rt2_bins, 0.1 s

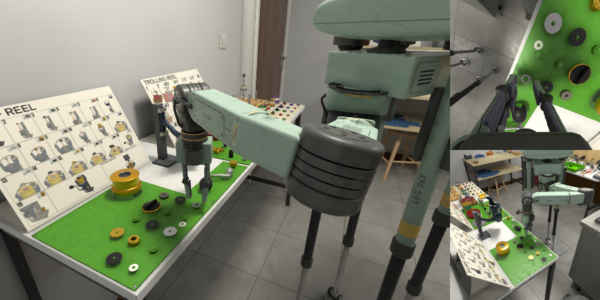R 558 -177 51, 0 0 -100, 84 -54 0, 30. Base. Camera 791 367 431, -46 -79 -41, -87 50 1

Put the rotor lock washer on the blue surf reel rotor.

0 128 128 127 128 128 128 191 128 128 128
